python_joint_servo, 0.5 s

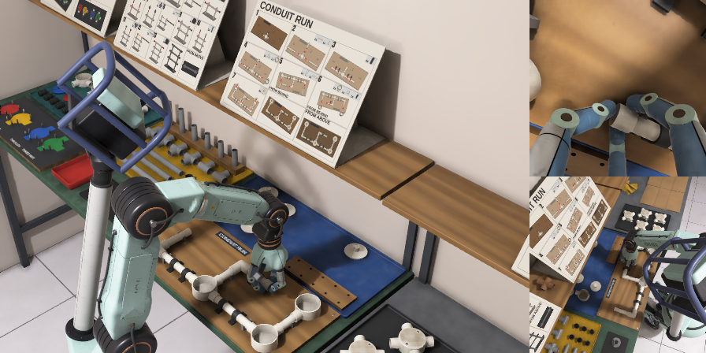R joints -12 -8 115 -4 58 -97, 377 65 29, 1 -1 -100, -35 94 -1, 19, tips 0 -11 147, 18 9 147, -19 10 148. Torso joints 17. Base. Camera -87 -1115 1294, 29 76 -58, 93 -36 0
arm.servo_j([-0.206, -0.135, 2.011, -0.069, 1.016, -1.697])
arm.gripper.move(0.019)
arm.move_thumb(0.000, -0.011, 0.147)
arm.move_index(0.018, 0.009, 0.147)
arm.move_middle(-0.019, 0.010, 0.148)
torso.move(0.017)
base.move(0.000, 0.000, 0.000)

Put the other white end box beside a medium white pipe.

arm.servo_j([-0.207, -0.136, 2.011, -0.069, 1.016, -1.696])
arm.gripper.move(0.044)
arm.move_thumb(0.000, -0.024, 0.146)
arm.move_index(0.028, 0.016, 0.147)
arm.move_middle(-0.028, 0.016, 0.147)
